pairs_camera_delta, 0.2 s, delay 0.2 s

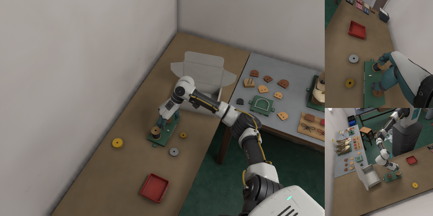R 35 73 1331, 4 58 81, -81 50 -32, 67, tips 15 5 124, 24 88 126, 6 87 125, -10 40 66, -22 39 60. Base. Camera 2051, -4 -58 -82

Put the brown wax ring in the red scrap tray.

position x=-12 y=-43 z=+46 rotation rx=+1.1 ry=+9.2 rz=+13.1 thumb thumb_x=+0 thumb_y=+0 thumb_z=+0 index index_x=+0 index_y=+0 index_z=+0 middle middle_x=+0 middle_y=+1 middle_z=+0 ring ring_x=+0 ring_y=+0 ring_z=+0 little little_x=+0 little_y=+0 little_z=+0 | base forward=+0 left=+0 turn_left=+0.0
